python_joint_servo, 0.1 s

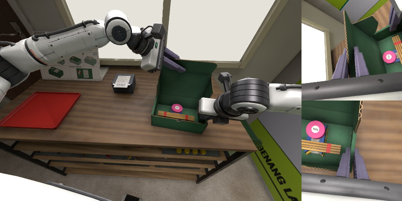R joints 104 39 -109 121 67 -71 85, 486 -136 66, 45 2 -89, 4 -100 0, 9. L joints 92 41 -79 103 86 -46 -38, 565 -2 245, 46 -69 -56, -79 -3 -61, 14. Torso joints 269. Base. Camera 148 19 461, 69 17 -71, 24 -97 0
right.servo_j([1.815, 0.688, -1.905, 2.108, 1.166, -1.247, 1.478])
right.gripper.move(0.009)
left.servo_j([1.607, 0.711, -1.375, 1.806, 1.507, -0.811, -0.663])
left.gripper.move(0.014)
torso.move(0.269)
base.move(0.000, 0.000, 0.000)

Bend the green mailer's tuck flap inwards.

right.servo_j([1.814, 0.685, -1.908, 2.106, 1.166, -1.245, 1.478])
right.gripper.move(0.000)
left.servo_j([1.542, 0.784, -1.427, 1.981, 1.096, -0.651, -0.516])
left.gripper.move(0.012)
torso.move(0.270)
